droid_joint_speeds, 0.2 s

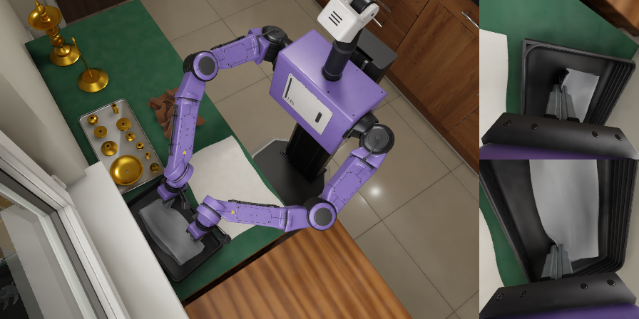R joints 105 11 48 68 89 57 -52, 666 -93 29, 35 0 -94, 94 0 35, 3. L joints 67 14 114 65 -103 -98 -15, 666 73 30, 35 0 -94, 94 0 35, 3. Torso joints 692. Base. Camera 797 327 1335, -31 -27 -91, -76 65 7

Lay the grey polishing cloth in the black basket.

[0.00, 0.00, 0.00, 0.00, 0.00, 0.00, 0.00, 1.00, 0.00, 0.01, -0.01, 0.01, 0.00, 0.00, 0.01, 1.00, 0.000, 0.000, 0.000, 0.00]
